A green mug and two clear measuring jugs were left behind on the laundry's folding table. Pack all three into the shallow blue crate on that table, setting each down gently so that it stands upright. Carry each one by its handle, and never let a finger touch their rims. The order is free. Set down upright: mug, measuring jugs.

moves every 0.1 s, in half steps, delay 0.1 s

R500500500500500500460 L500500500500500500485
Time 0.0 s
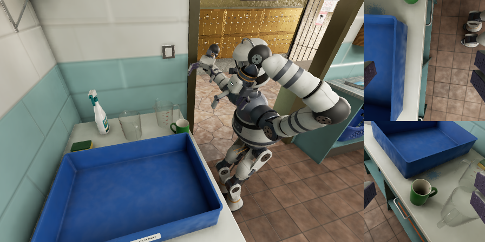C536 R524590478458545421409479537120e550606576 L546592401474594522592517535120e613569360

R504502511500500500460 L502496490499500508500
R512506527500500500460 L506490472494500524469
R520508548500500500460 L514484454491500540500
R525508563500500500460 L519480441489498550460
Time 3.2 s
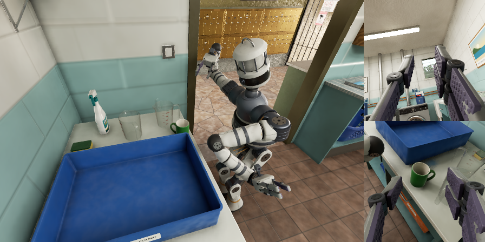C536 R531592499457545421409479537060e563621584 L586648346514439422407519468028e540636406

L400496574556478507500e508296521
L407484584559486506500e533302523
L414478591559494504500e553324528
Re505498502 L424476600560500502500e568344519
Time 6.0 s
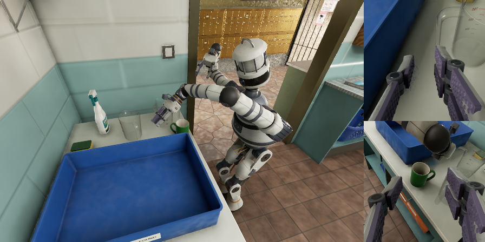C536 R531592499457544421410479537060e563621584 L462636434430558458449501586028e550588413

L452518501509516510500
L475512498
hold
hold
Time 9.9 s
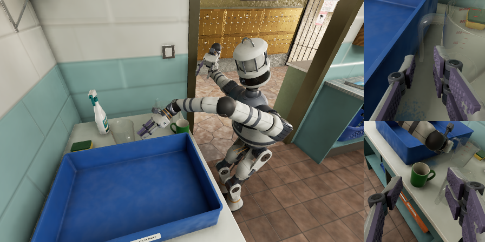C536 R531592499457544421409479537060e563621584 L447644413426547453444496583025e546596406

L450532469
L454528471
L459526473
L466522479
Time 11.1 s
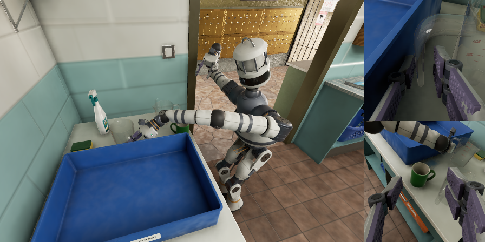C536 R531592499458544421409479537060e563621584 L435652404426547452444496583025e541614411

hold
hold
hold
hold
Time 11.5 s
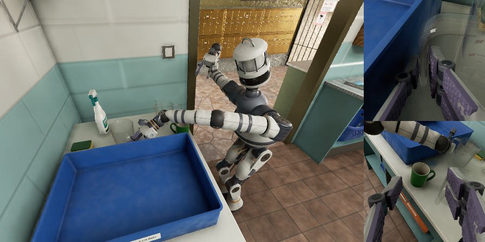C536 R531592499458544421409479537060e563621584 L434652404426547452444496583009e541614411

L500498500
L502490505
L505478509
L506462516
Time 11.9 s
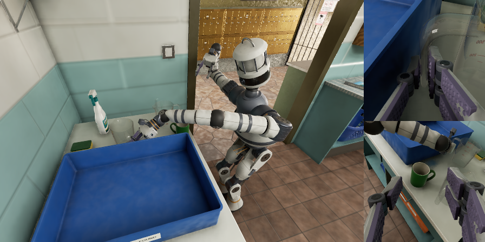C536 R531592499458544421409479537060e563621584 L435649406426547452444496583009e541613411

L509452519
L508452521
L508458517e505480498
L504476511e504490495
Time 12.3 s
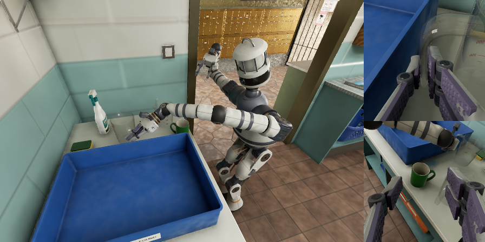C536 R531592499458544421409479537060e563621584 L437642409426547452444496583009e542608412

L503488503
hold
L500498500
hold
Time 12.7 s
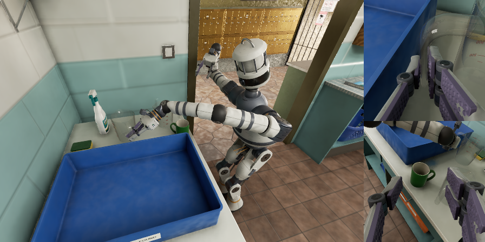C536 R531592499457544421409479537060e563621584 L437640409426547452444496583009e542607411

L502486496
L507458494
L513430480502500501500
L517414457
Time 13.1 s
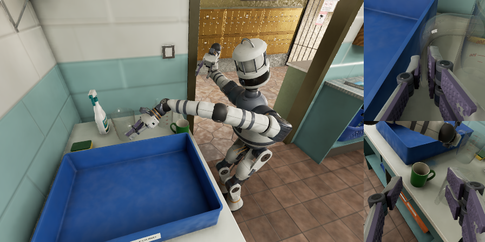C536 R531592499458544421409479537060e563621584 L438634408426547452444496583009e543602410

R500500500 L518412434
L518416414
L516426402e527462429
L516438393
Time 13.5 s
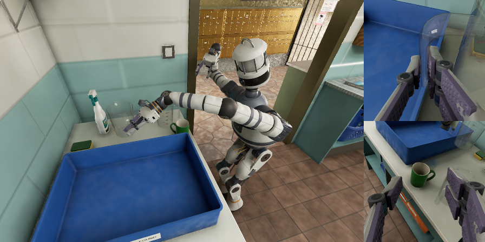C536 R531592499458544421409479537060e563621584 L441618393426547453444496583009e548592399

L515454386
L513470381
L511492380
L507510379
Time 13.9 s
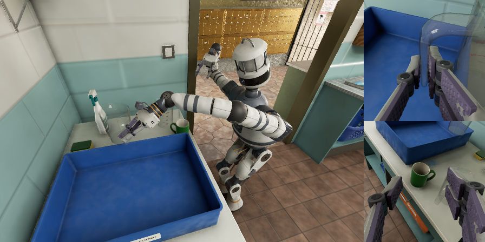C536 R531592499458544421409479537060e563621584 L444612371426547453444496583009e553590386

L503534383e513526436
L496554394
L494572410
L490584432
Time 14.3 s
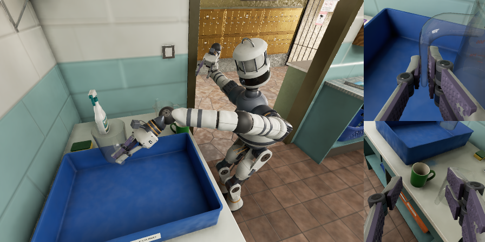C536 R531592499457544421409479537060e563621584 L443621351426547452444496583009e554596376

L490588452
L491588470
L493580482
L495572491e495536491
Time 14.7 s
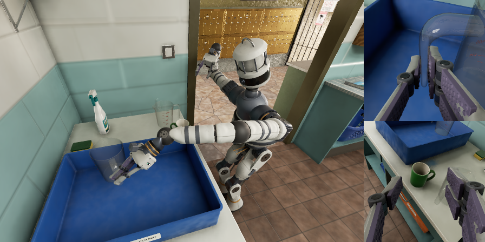C536 R531592499457544421409479537060e563621584 L442639343426547452444496583009e552604373

L497562497
L499552497
L500540500
L502530501
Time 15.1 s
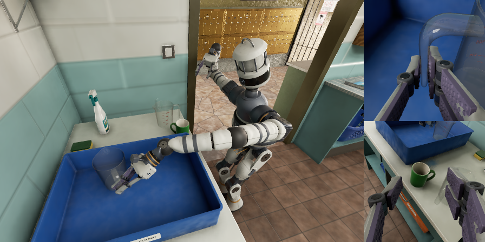C536 R531592499457544421409479537060e563621584 L441647342426547452444496583009e551609372

L501522503
L500514500500502500500
L500508500
hold
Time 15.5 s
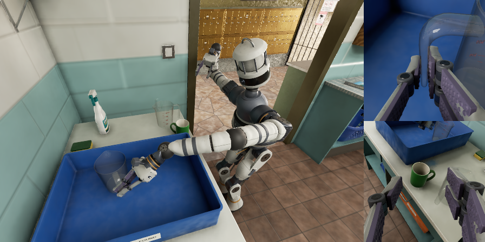C536 R531592499458544421409479537060e563621584 L441651342425547453445496583009e551610372

hold
hold
L500502500500500500520
hold
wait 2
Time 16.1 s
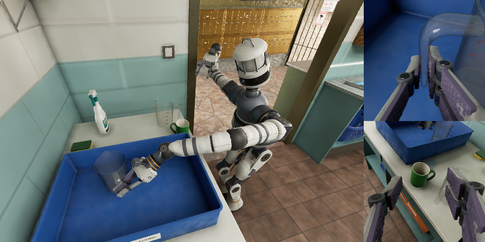C536 R531592499458544421409479537060e563621584 L441651342425547453445495583020e551610372

hold
hold
L505494504
L515488511
